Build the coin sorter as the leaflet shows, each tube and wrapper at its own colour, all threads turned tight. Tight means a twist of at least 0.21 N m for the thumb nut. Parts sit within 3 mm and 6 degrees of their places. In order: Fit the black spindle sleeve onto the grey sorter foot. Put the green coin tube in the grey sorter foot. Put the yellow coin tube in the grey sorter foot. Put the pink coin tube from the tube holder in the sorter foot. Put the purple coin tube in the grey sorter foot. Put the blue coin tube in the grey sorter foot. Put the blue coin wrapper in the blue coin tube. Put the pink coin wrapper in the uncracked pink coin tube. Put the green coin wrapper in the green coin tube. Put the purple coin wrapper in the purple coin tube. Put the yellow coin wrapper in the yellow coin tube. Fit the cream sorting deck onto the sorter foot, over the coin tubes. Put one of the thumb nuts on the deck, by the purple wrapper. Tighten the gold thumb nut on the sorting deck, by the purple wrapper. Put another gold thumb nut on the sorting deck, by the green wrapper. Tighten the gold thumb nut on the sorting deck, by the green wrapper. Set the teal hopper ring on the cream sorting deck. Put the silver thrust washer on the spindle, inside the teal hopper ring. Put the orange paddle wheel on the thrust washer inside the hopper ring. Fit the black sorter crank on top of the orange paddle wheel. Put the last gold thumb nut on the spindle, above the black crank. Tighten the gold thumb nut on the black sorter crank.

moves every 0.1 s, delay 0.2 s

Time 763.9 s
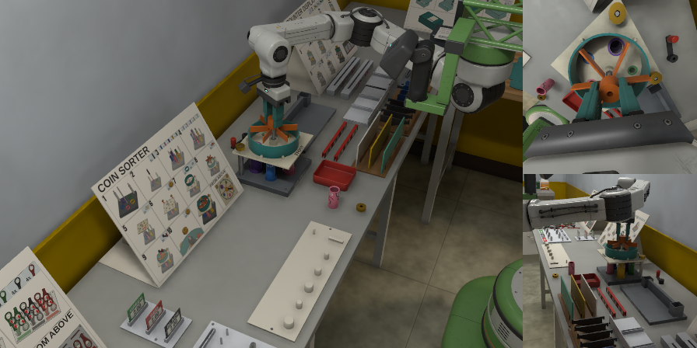C539 R503732599500600501440499580030e569680647

R501517500
R501512500
R500506500
hold
hold
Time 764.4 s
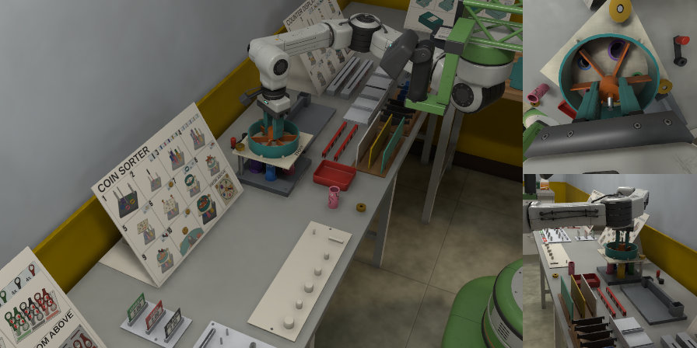C539 R503741599500600501440499580030e569685648

R500500500500500500513
hold
hold
hold
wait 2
R500498500
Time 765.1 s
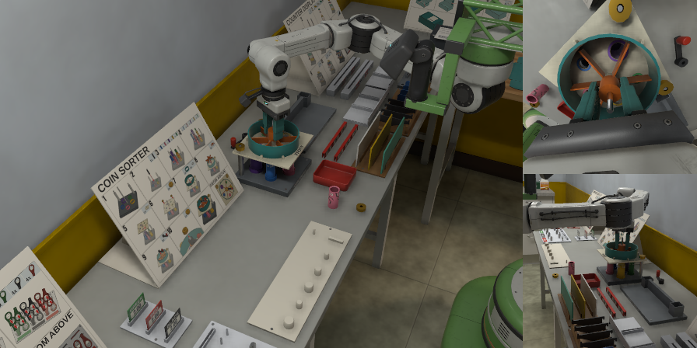C539 R503742599500600501440500580039e569685648

R500491500
R500481500
R499469503499501500500
R496461509499502501497
R489468522498504502500
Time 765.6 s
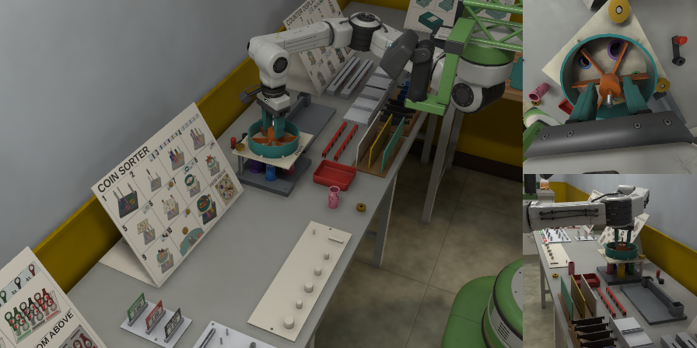C539 R503738599500600501440499580043e569683647

R483482533498507504500
R479500540497509505500
R478512542497509506496
R479523542497509505500
R480527540497508505500
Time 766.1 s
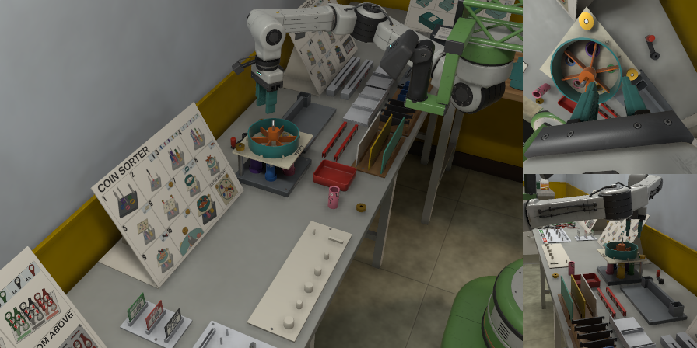C539 R496726612495600497448500586040e572678650

R480531537498508505500
R482534534499507505500
R484537529499506505500
R487539525499505504497
R490541519499504503500
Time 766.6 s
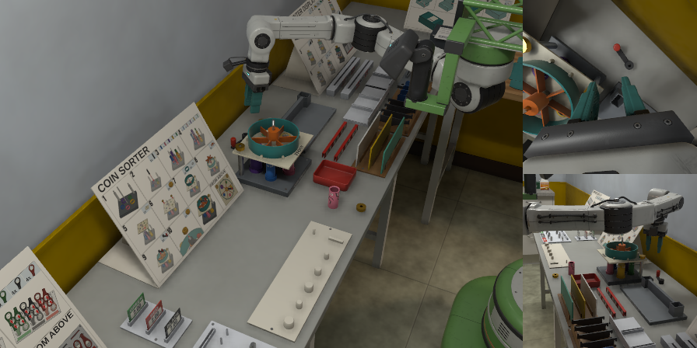C539 R486739631487599494461501592039e574688653

R493541513500503502500
R496534507500502502500
R498523503
R500512502
hold
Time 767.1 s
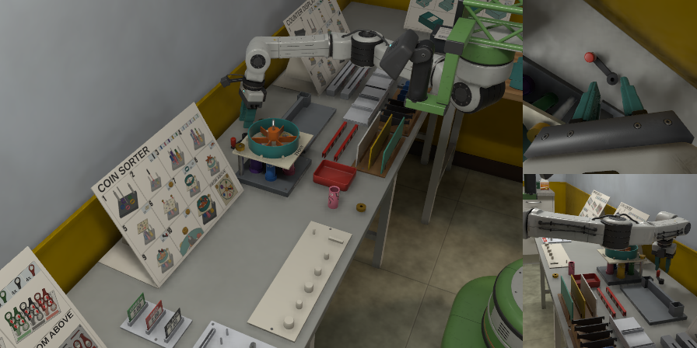C539 R480762642481598493468500595036e574700653

hold
hold
R500504500
R500509500
R500515500
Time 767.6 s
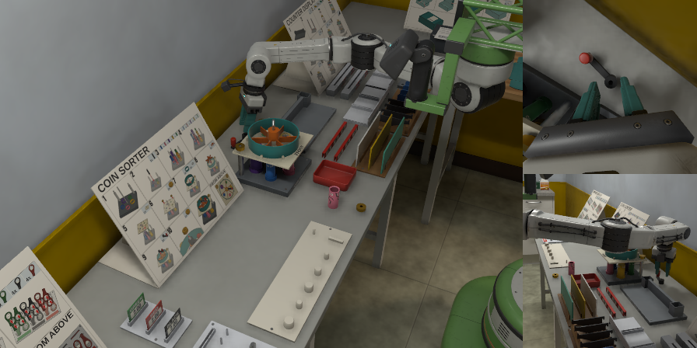C539 R480765642480598493469500595036e574702653

R499518500
R499516500
R500511500
R501505500
hold
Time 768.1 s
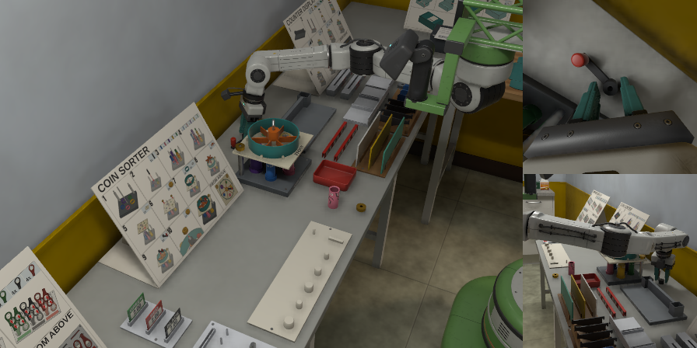C539 R480773642481598493468500595036e573706652

hold
R500499500500500500480
hold
R500500500
hold
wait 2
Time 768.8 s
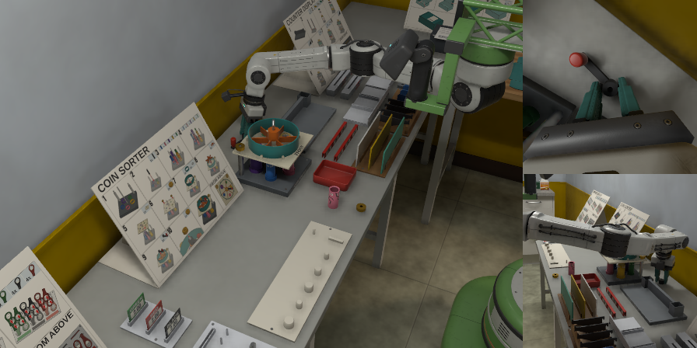C539 R480774642480598493469500595025e574707651

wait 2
R500491500500500500490
R500479499
R501465498500497500500
R502456497500494500500
R502452494500489500500
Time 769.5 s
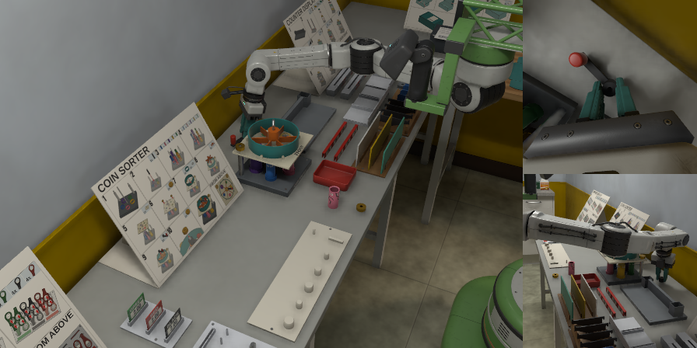C539 R480770642480598493469500595023e574705652

R503455491500485499500
R504461489500483499500
R505468489500482500500
R505474489499481500500
R505478490499481500500
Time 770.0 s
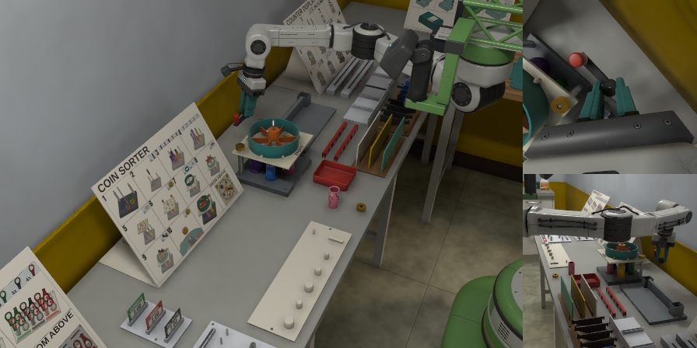C539 R482747639483598490449500586023e574693653

R504482490500481500500
R505484489500481500500
R505486489500481500500
R505487490500481500500
R505489490500481499500
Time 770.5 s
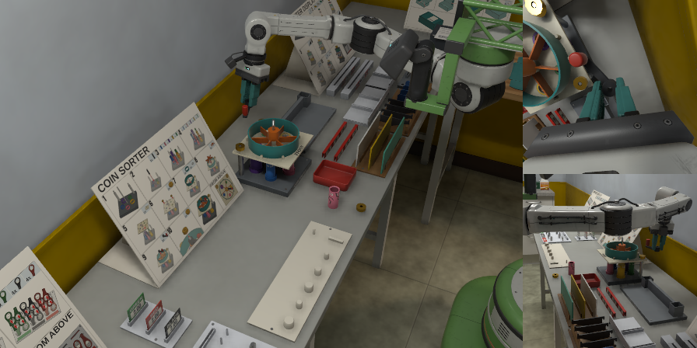C539 R484736633487598484422500563023e573688652

R505490489500481499500
R505491489500481500500
R505492490500481500500
R505492490500481500500
R505493490500481500500
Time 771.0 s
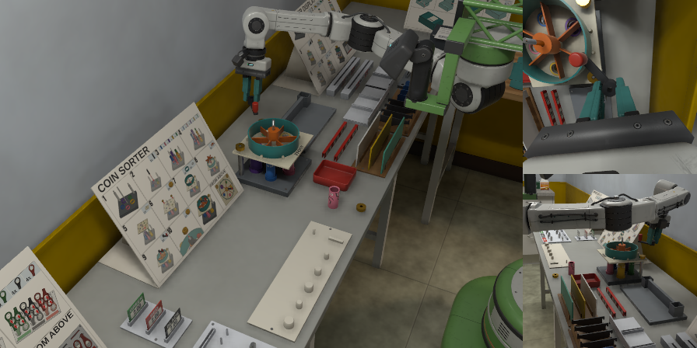C539 R487730627494598481405500531023e571686650

R505494490500481500500
R505495490500481500500
R506495490500481500500
R506495490500481500500
R505495490500481499500
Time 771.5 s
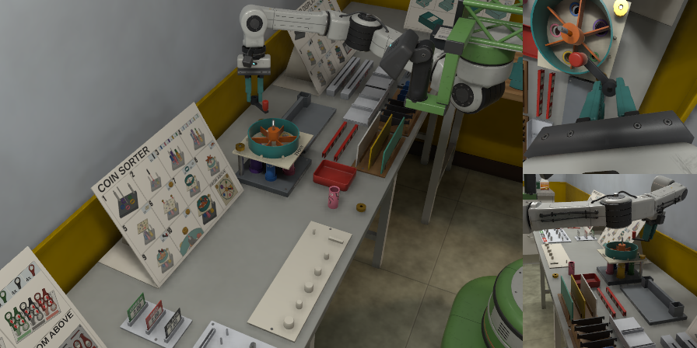C539 R489726622501598480400500495023e569684648

R505496490500481499500
R505496491500481500500
R505496491500481500500
R505496490500481500500
R505496490500481500500
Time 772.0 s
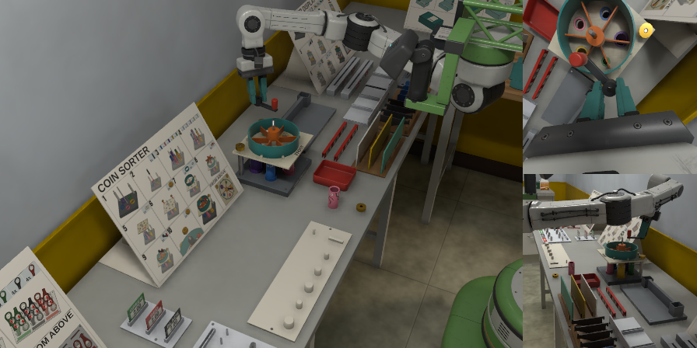C539 R492724617508598481408500461023e566683645

R505496491500481500500e497493495
R505496491500481499500e497493494
R505496491500481500500e497492495
R505497491500481500500e498489495
R505497491500481500500e498490495
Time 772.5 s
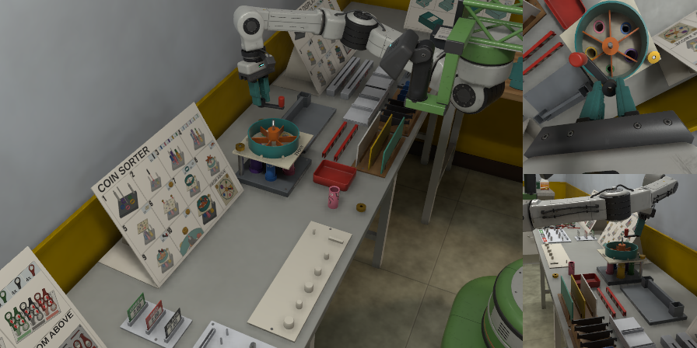C539 R495722612514598485428500431023e564680642

R504498491500481500500e498494495
R505497491500481500500
R505498490500481500500e498493495
R504498490500481500500e498489494
R504499491500481499500e497491493
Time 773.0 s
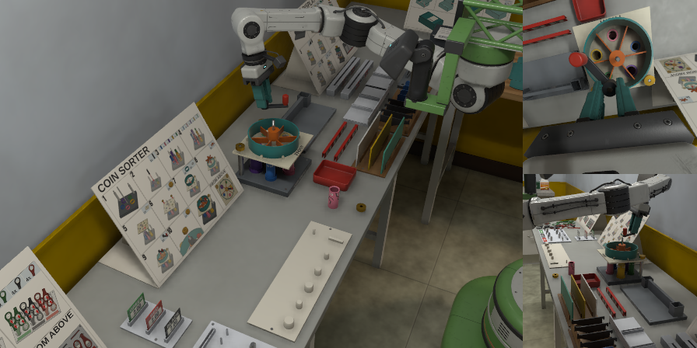C539 R497721607518598492457500410023e563676640

R505500491500481499500
R504502492500482500500
R503504493500485500500
R503507494500489500500
R502506497500493500500
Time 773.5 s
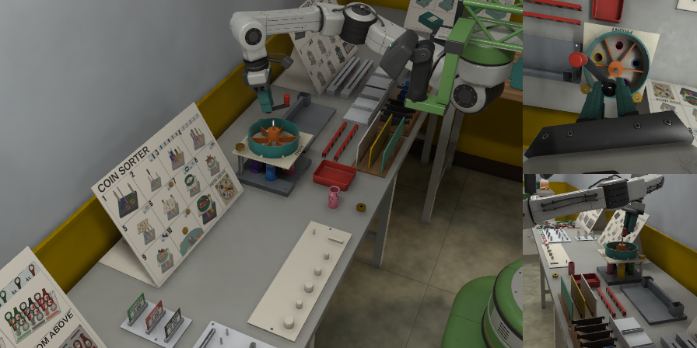C539 R499721602521598499491500400023e562672637

hold
hold
hold
R504500498
R507501495
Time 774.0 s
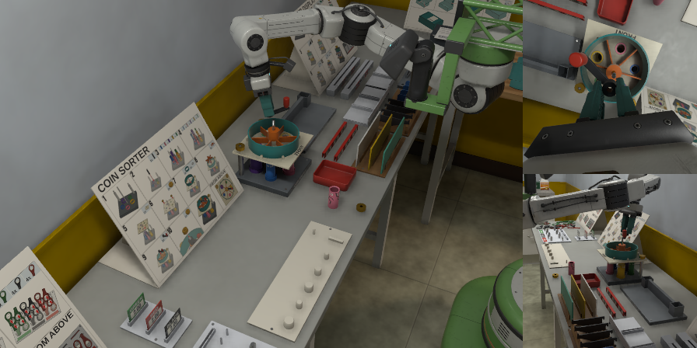C539 R500723601521598501503500400023e562673637

R508503495500500501500
R506504496
R504503498
hold
hold
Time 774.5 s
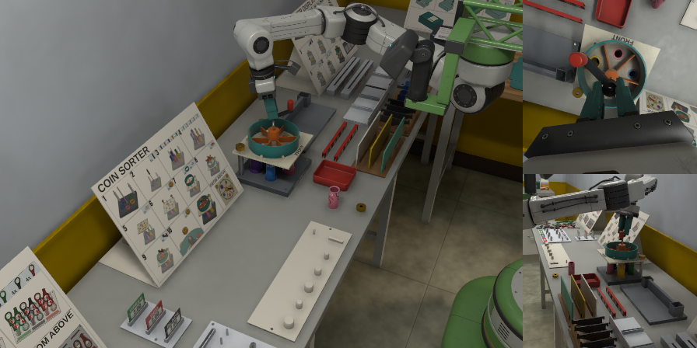C539 R503725599520598501502501400023e563674639

hold
R500500500
R500502500
R500504500
R500505500
R500505500
R500505500
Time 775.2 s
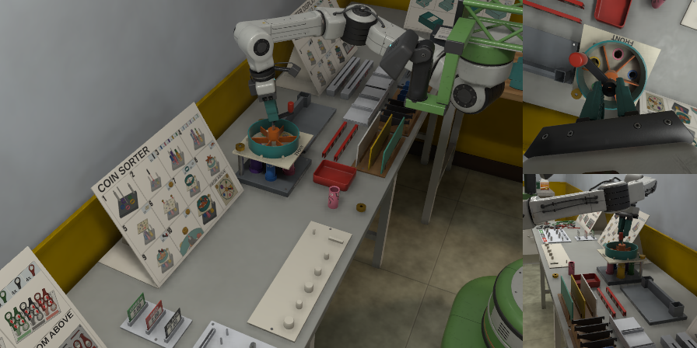C539 R503726599520598501502500400023e563674639

R500505500
R501505500
R501504500
R500504500
R500505500
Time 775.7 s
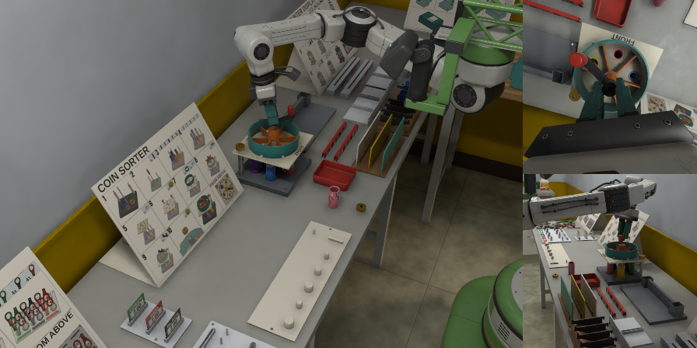C539 R503729599520598501503500400023e563676639

R500505500
R500503500
R500501500
hold
hold
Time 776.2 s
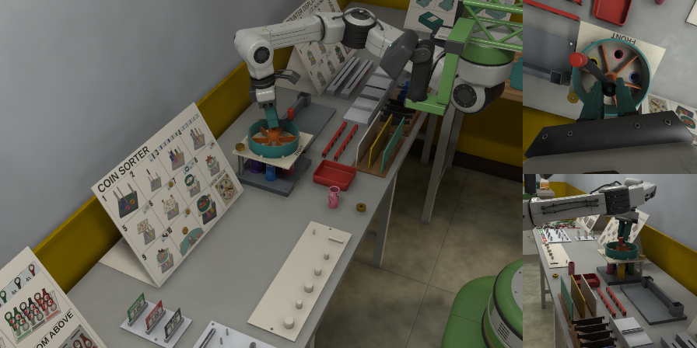C539 R503732599520598501502500400023e563677639

R500503500
R500505500
R500507500
R500506500
hold
hold
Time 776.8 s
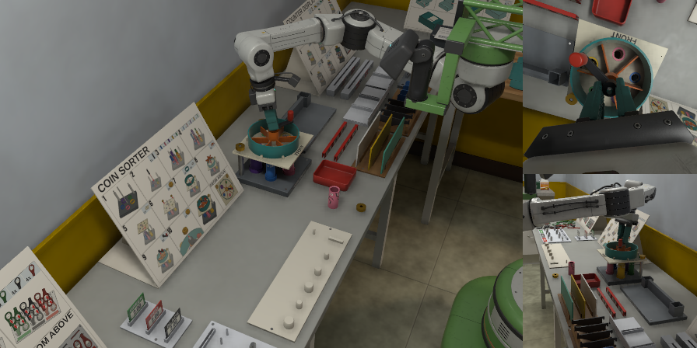C539 R503734599520598501502500400023e563678640

R500500500
hold
R500500500500499500511
hold
R500500500500500500500
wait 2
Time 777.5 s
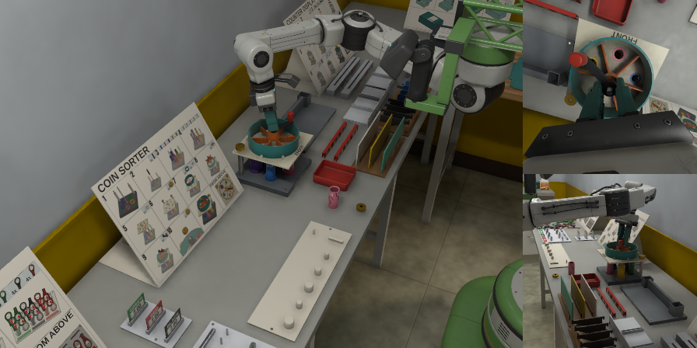C539 R503735599520598501503500400028e562679640

hold
R501498500
R501491500
R503482498
R512477491500500501500
R522478484500500503500
R531490478500500503500
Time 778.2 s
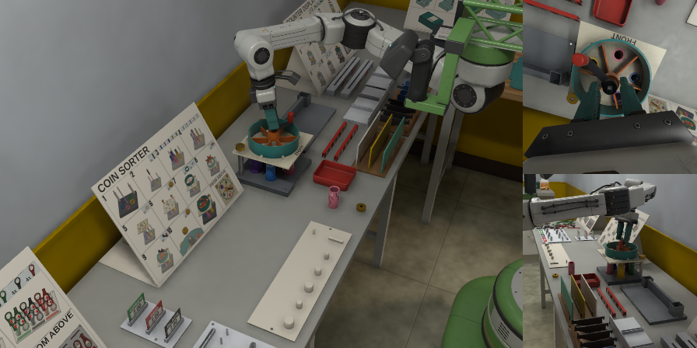C539 R504731598520598501503500400034e563677640

R536504475500500503503
R539516474500499503500
R540522473499499503500
R539525473499500503500
R538526473499500503500
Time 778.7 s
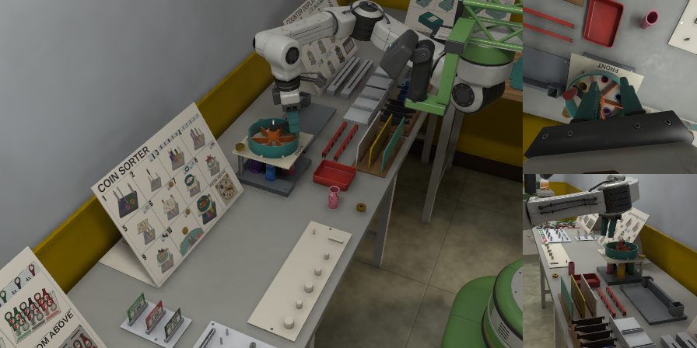C539 R520729587514599502504501400034e569674645

R538526474499499503500
R538526474500499503500
R537526474500499503500
R536527474499499503500
R536527475499500503500
